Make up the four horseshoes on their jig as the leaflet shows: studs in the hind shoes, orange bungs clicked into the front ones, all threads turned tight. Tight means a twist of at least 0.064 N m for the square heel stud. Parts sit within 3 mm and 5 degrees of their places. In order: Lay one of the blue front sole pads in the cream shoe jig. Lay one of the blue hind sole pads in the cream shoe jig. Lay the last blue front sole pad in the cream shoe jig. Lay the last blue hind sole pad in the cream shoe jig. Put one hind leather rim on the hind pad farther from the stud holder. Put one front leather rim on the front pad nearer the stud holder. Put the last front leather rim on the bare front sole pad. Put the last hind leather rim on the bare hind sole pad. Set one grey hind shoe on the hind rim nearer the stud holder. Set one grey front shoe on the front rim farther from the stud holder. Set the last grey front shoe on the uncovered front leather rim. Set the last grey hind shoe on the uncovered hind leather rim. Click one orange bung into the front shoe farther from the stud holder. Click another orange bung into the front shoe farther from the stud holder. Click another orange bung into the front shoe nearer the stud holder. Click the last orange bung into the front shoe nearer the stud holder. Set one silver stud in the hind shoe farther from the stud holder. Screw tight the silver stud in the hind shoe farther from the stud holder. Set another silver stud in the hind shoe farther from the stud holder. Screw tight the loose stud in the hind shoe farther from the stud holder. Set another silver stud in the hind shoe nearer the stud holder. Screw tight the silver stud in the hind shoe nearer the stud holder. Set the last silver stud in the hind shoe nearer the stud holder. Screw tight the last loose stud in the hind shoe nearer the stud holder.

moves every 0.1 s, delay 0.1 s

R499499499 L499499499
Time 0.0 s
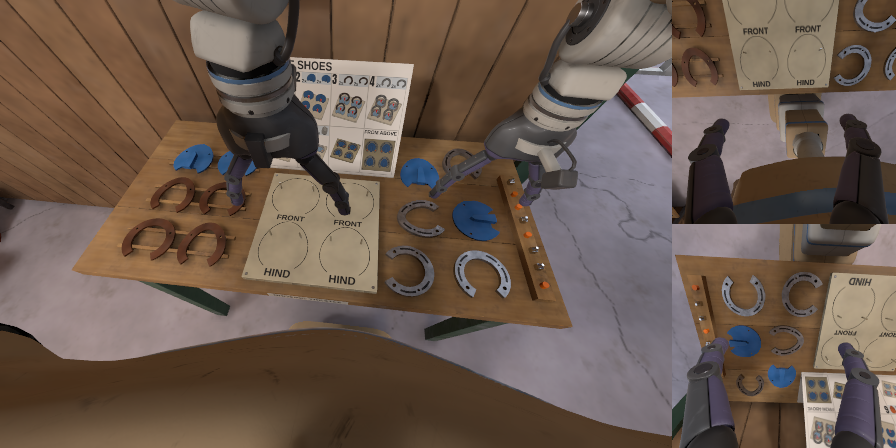C559 R562577314500600500400500510126t500426646i500574647e603491281 L486564300500600500600500490126t500575646i500426647e432481295 E506559

B501500504
B503499515
L499499499 B507498530
B510497544
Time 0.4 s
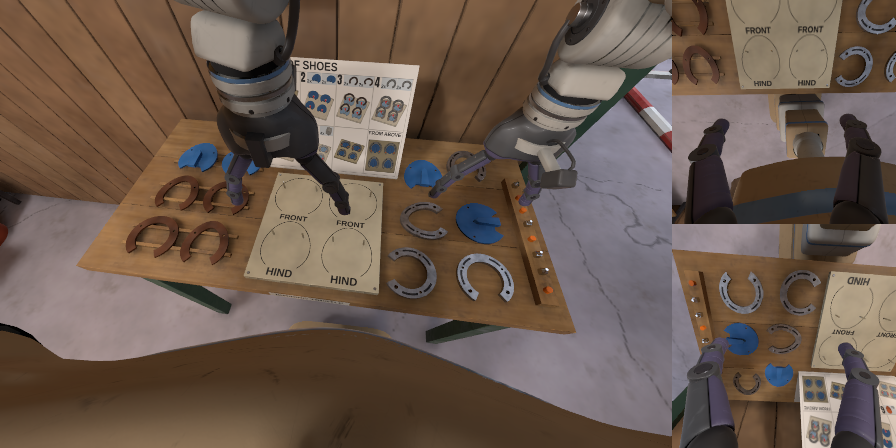C559 R562577314500600500401500510126t500426646i500574647e604491280 L486564300500600500600500490126t500575646i500426647e433481296 E506559

B513496556
B515496565
B516496570
R499498498 B516495572
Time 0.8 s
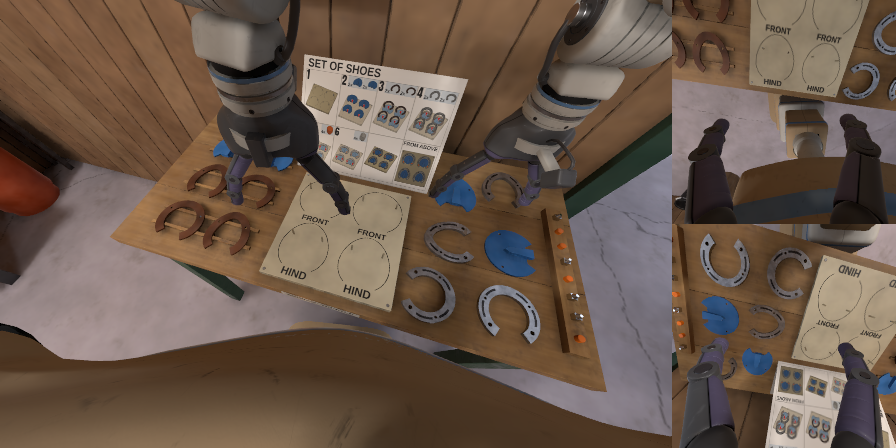C559 R562577314500600500401500510126t500426646i500574647e603491281 L486564300500600500600500490126t500575646i500426647e432481295 E506559

B515495569
B515496564
B513497554
B510497542
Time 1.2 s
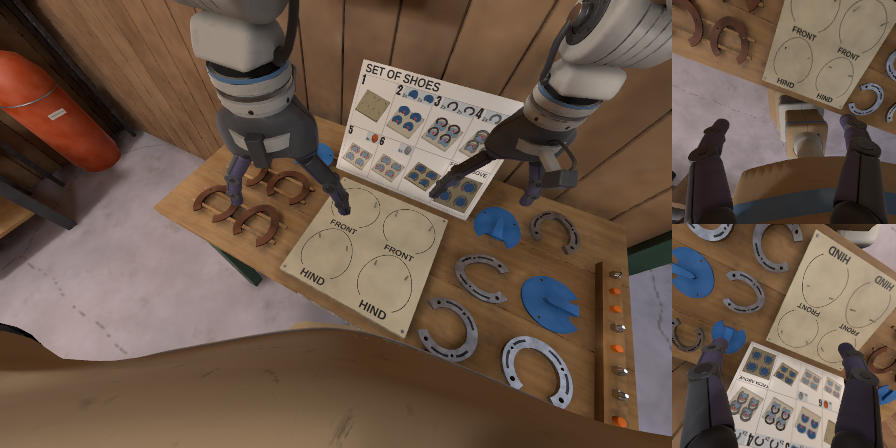C559 R562577313500600500400500510126t500426646i500574647e603491281 L486564300500600500600500490126t500575646i500426647e432481295 E506559

B507498531
B503499515
hold
hold
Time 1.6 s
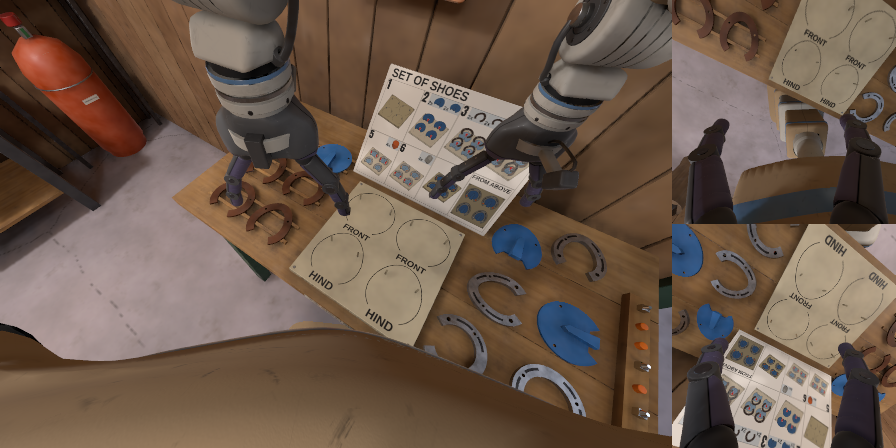C559 R562577313500600500400500510126t500426646i500574647e603491281 L486564300500600500600500490126t500575646i500426647e432481295 E506559

hold
hold
hold
hold
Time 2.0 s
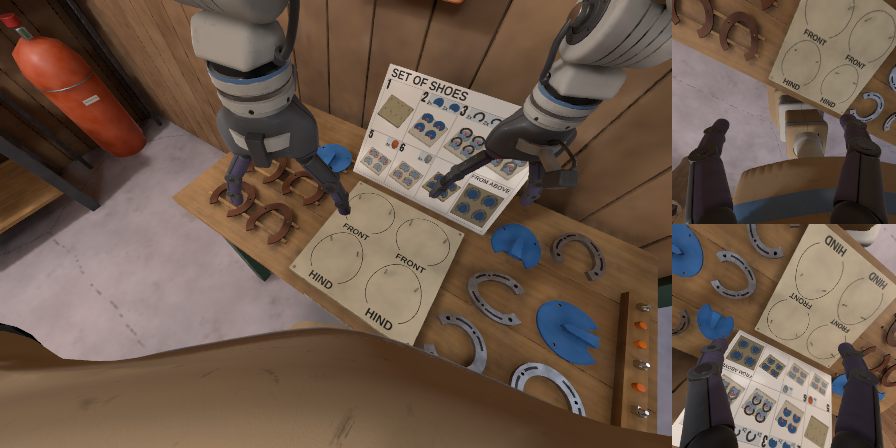C559 R562577314500600500401500510126t500426646i500574647e603491281 L486564300500600500600500490126t500575646i500426647e432481295 E506559

hold
E496499
E479496
E450492
E415486
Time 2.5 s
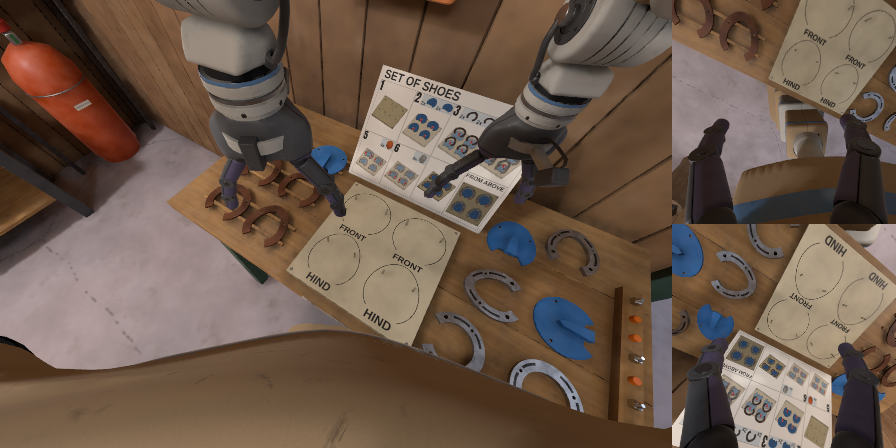C558 R556577318500600500400500502126t500426646i500574647e599491289 L481564298500600500600500498126t500575646i500426647e427481289 E501558

E387481
E369478
E363477
E371479
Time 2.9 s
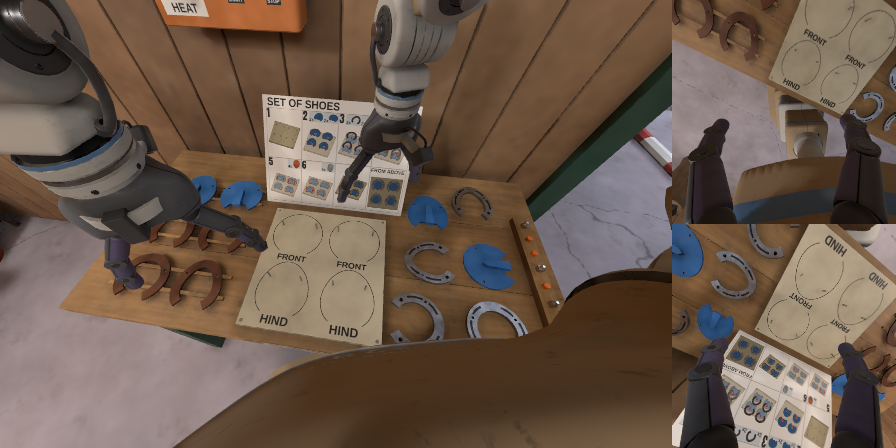C553 R507579332500600500413500452126t500426646i500574647e559492329 L452565277500600500587500549126t500575646i500426647e411482243 E471553

E394483
E428488
hold
hold
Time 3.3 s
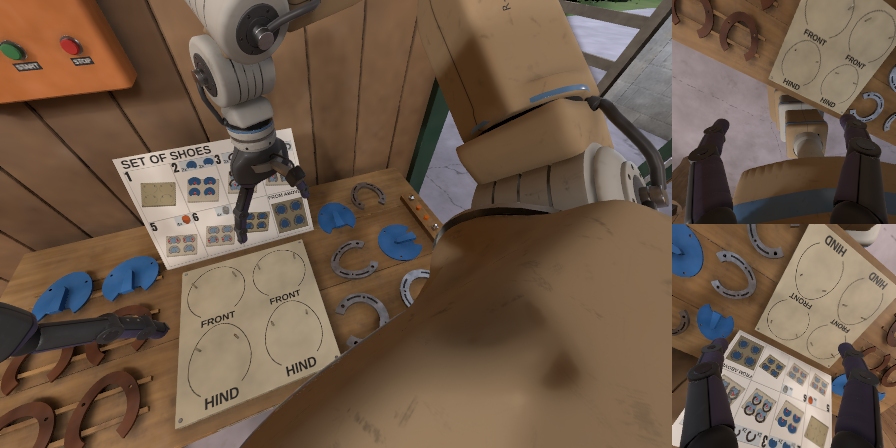C549 R471580326500600500437500423126t500426646i500574647e520493342 L440566255500600500563500577126t500575646i500426647e414483207 E450550

hold
hold
hold
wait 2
R508504502500497500500t500512500i500488500 L495506494500498500500
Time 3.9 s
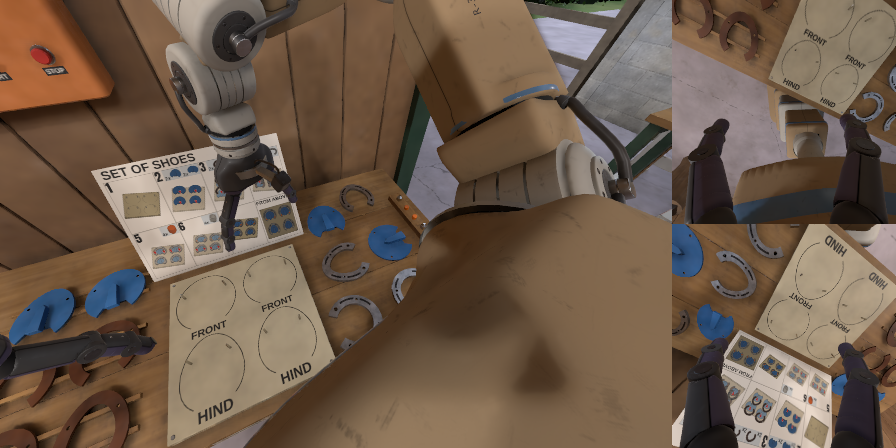C549 R469580325500600500438500422126t500426646i500574647e518493342 L439566254500600500562500579126t500575646i500426647e414483205 E449550

R516511506500493500500 L489514489500495500500
R527519511500489500500t500511499i500489499 L482524482500491500500
R537525516500485500500t500507499i500490499 L475534476500487500500
R541528517500483500500t500506500i500489500 L472537474500486500500
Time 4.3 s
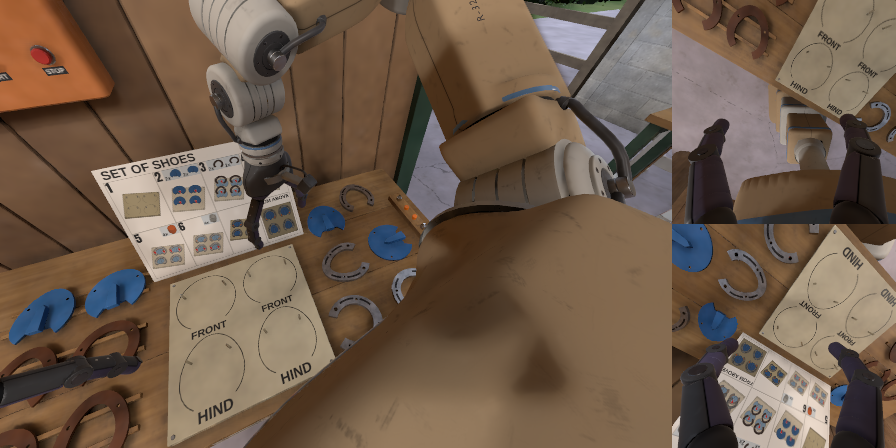C549 R478587329500600500449500414105t500439646i500561647e524497347 L433575248500600500553500585126t500575646i500426647e409487203 E449550

R541529517501483500500t500506500i500488500 L472537473500486501500
R542530518501483500500t500506500i500488500e533521515 L471539472500486501500
R542530518500482500500t500507500i500488500e535522512 L471539473500486501500
R541529518500482500500t500507500i500488500e539529511 L472537473501486501500
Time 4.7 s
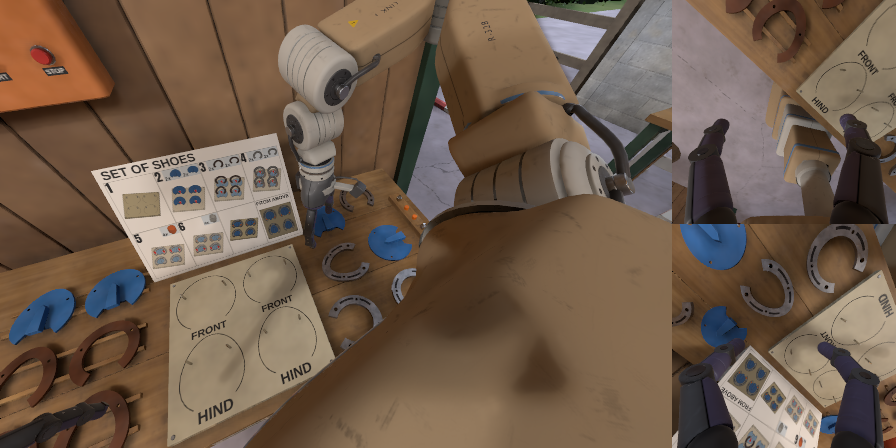C549 R498602339499600499476499403081t500448646i500545647e543509356 L419595235500600500531500595126t500575646i500426647e394503193 E449550

R542529519501483499500t500508500i500488500e541536509 L471538473501486501500
R542529518501483499500t500508500i500488500e542533504 L471537474500486500500
R541529517501482500500t500508500i500488500e542532498 L472537474500486500500
R541529518501482500500t500508500i500489500e543534493 L474534475500487501500
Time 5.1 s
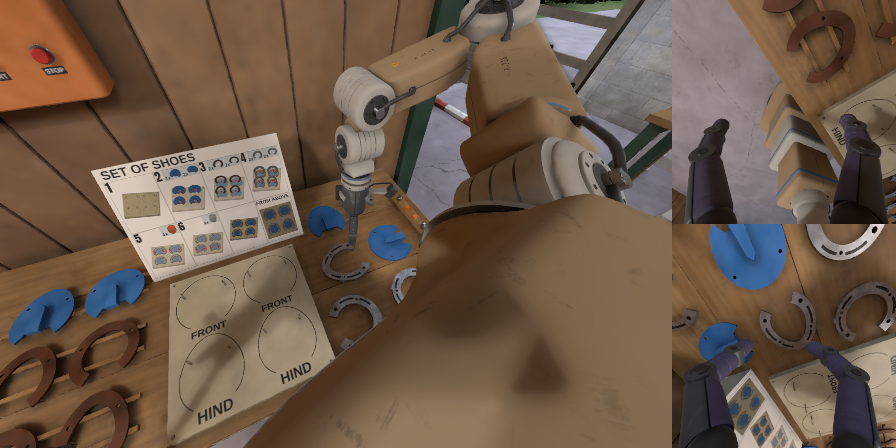C549 R516616347500600499503499400057t500457646i500531647e563524358 L406612224501600500510500599126t500575646i500426647e388516180 E449550

R542528519501482500500t500511500i500495500e543533488 L477531478500489501500
R544522519501482500500t500512500i500496500e543527483 L484521484500492501500
R544516519501481500500t500512500 L490512490500495501500e498516490
R538510517501484500500t500503499i500493498 L496505495
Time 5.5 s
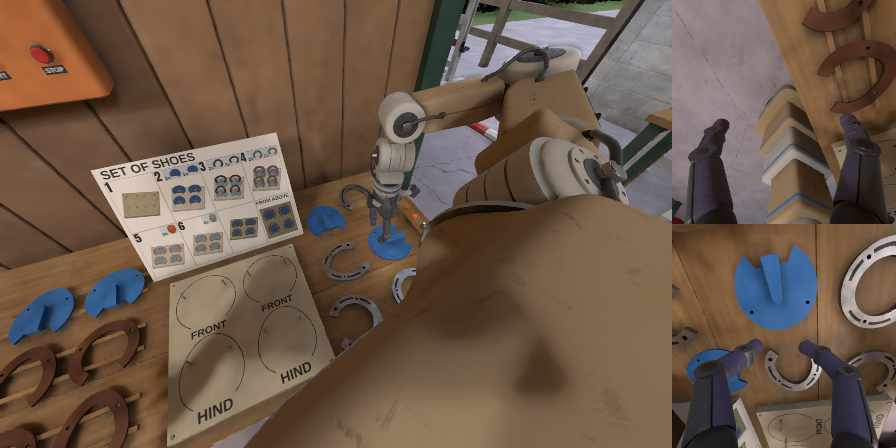C549 R535626356499600499530499405037t500471646i500524647e584536350 L398622217500600500497500600126t500575646i500426647e386524173 E449550

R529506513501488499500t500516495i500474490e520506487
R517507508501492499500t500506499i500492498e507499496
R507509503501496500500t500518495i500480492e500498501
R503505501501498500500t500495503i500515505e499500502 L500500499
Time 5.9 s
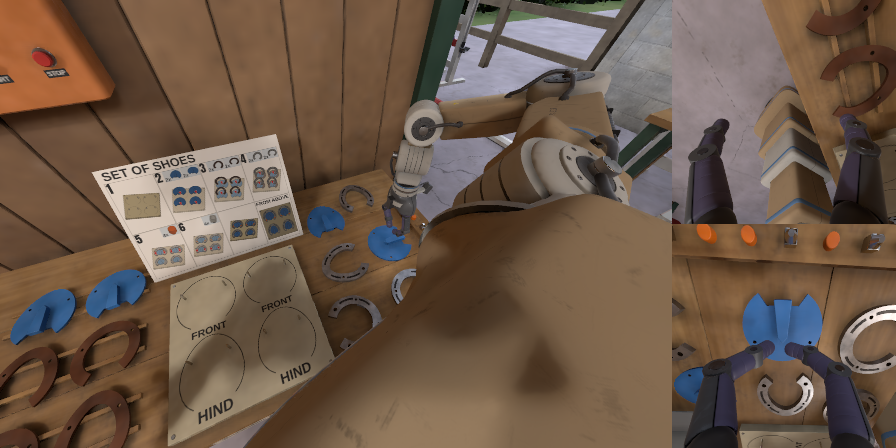C549 R543631360500600499542499409009t500483643i500508642e589539346 L398623217500600500497500600126t500575646i500426647e386526173 E449550

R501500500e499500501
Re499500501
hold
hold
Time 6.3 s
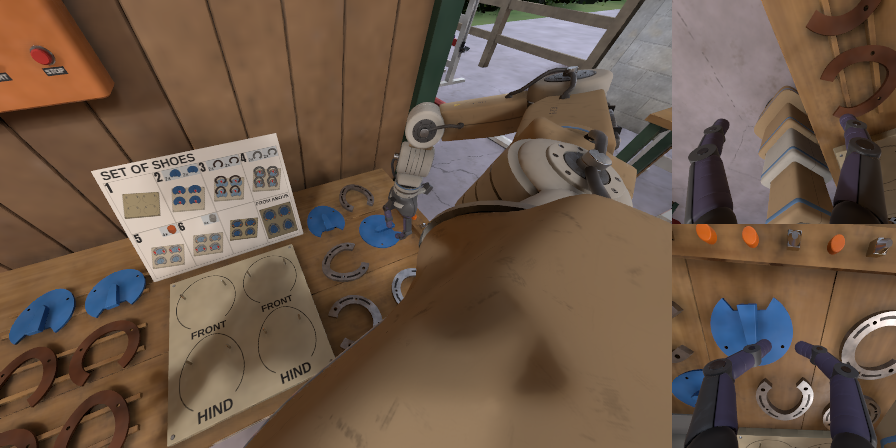C549 R544631361500600500542500409028t500477646i500522646e589539346 L398623217500600500497500600126t500575646i500426647e386525173 E449550

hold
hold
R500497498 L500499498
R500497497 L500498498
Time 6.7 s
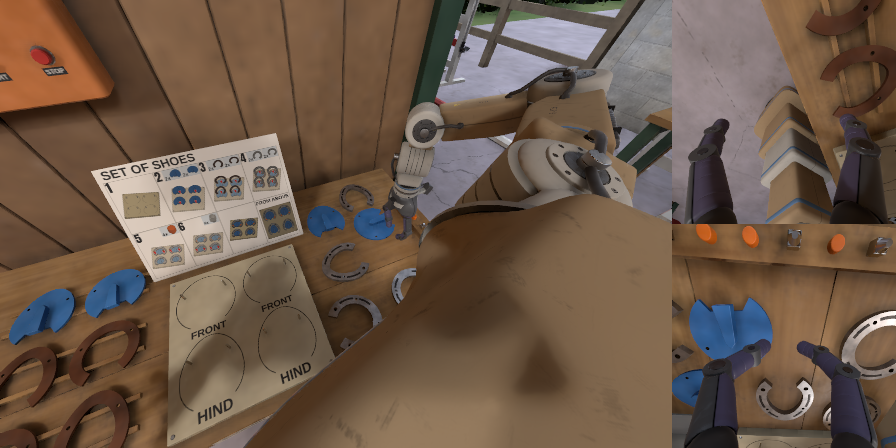C549 R544631360500600500542500409030t500476646i500523646e589539346 L398623217500600500497500600126t500575646i500426647e386525172 E449550

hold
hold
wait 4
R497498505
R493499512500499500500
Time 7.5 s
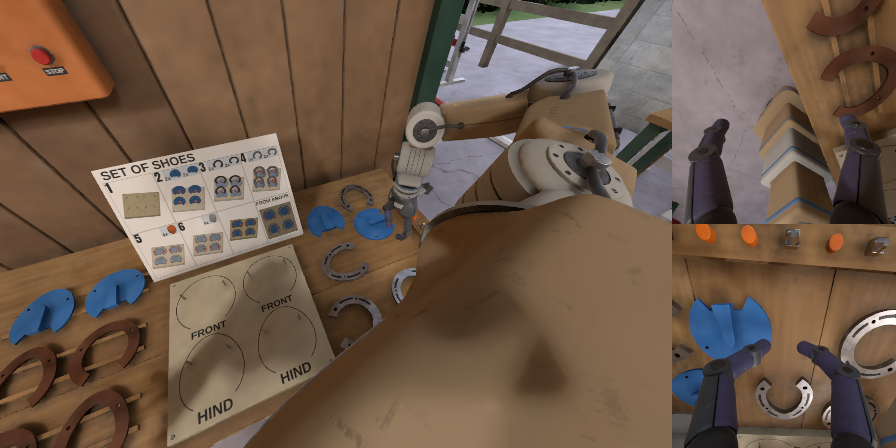C549 R543631360500600500542500409030t500476646i500523646e589538347 L398623217500600500497500600126t500575646i500426647e386525172 E449550

R487499522500497500500
R482499530500496500500
R481500531501496500500
R483500527501497500500
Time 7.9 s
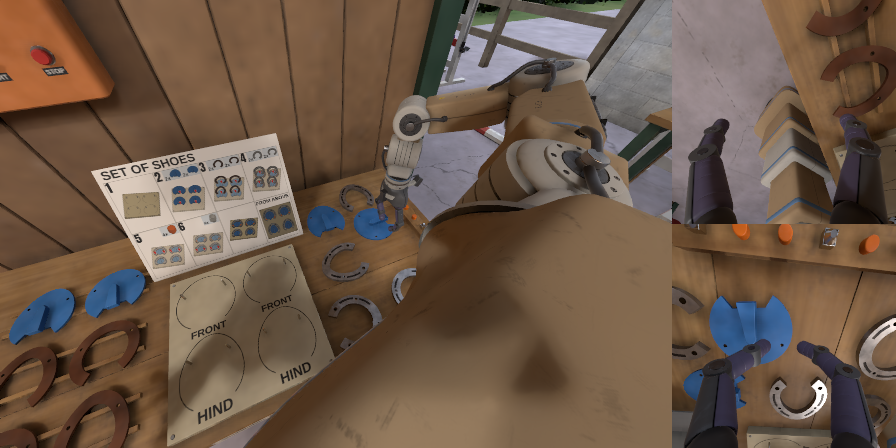C549 R537631371500600499546499411030t500476646i500523646e578536353 L398623217500600500497500600126t500575646i500426647e386525172 E449550

R489499518501498500500 L501499498
R494498510
R498498504
R500498500500499500500
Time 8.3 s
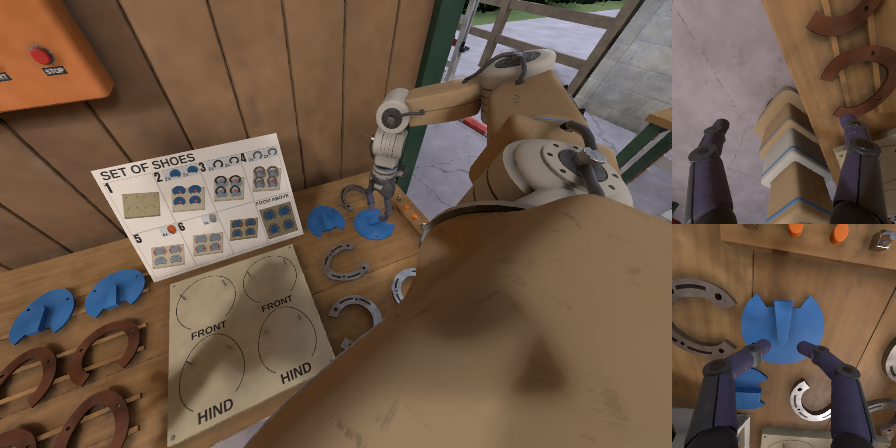C549 R533632379500600500548500413030t500476646i500523646e573536355 L398623216500600500497500600126t500575646i500426647e386525172 E449550

hold
hold
hold
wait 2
R501505499
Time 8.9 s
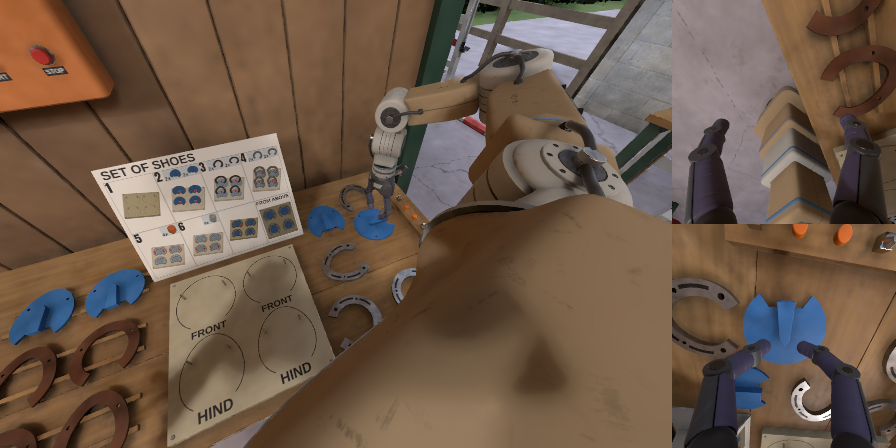C549 R533632379500600500549500413030t500476646i500523646e573536355 L398623216500600500497500600126t500575646i500426647e386525172 E449550

R501512498
R500516498501500501500
R500516499
R501514499
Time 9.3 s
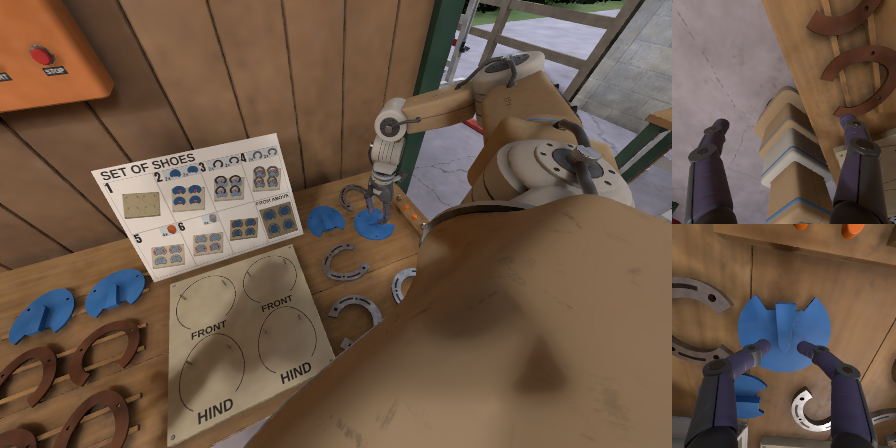C549 R533639379500600500549500413030t500476646i500523646e571537356 L398623216500600500497500600126t500575646i500426647e386525172 E449550

R500510499
R500505498
hold
hold
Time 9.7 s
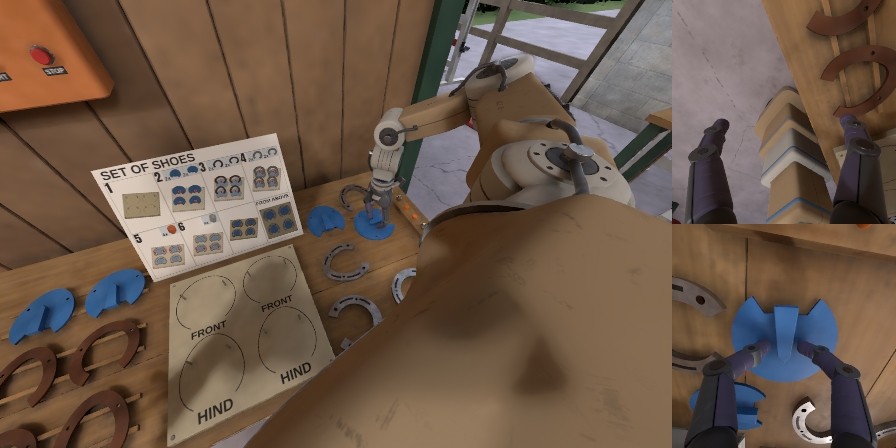C549 R533642379499600500549501413030t500476646i500523646e571538356 L398623216500600500497500600126t500575646i500426647e386525172 E449550

hold
R500498499t500506500i500496500
hold
Rt500506500i500496500
Rt500506500i500496500
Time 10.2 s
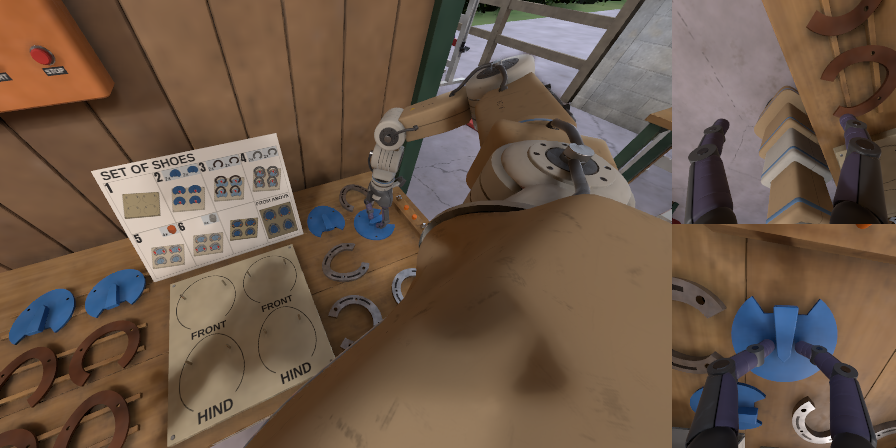C549 R533642379499600500549501413021t500482646i500520646e570538356 L398623216500600500497500600126t500575646i500426647e386525172 E449550

Rt500506500i500496500
Rt500506500i500496500
Rt500502499i500499499
Rt500516492i500476489
Rt500529481i500457472
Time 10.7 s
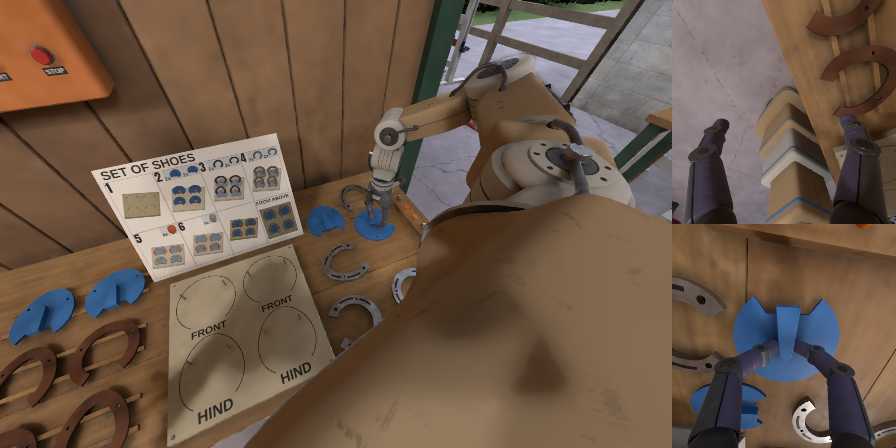C549 R533642379499600501549501413013t500487646i500517646e571538356 L398623216500600500497500600126t500575646i500426647e386525172 E449550

Rt500538473i500448458
Rt500536474
hold
hold
R500488499t500535475
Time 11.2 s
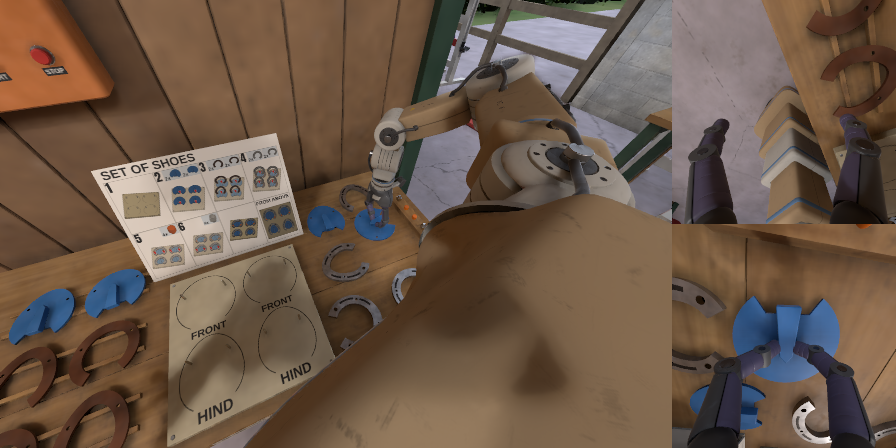C549 R533642379499600500549501413010t500489644i500516645e570538356 L398623216500600500497500600126t500575646i500426647e386525172 E449550

R499477498500501500500
R494467494500504500500
R486463488500509500500
R472473479500518500500
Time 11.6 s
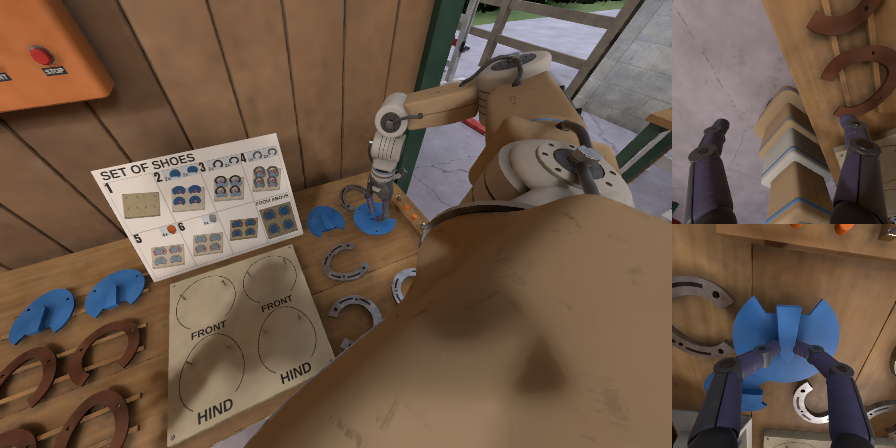C549 R530629376499600501543501410010t500489644i500516645e573536355 L398623216500600500497500600126t500575646i500426647e386525172 E449550

R460488471499527500500
R455496467499530499500
R453498466499531500500e456495512
R454499466499530501500
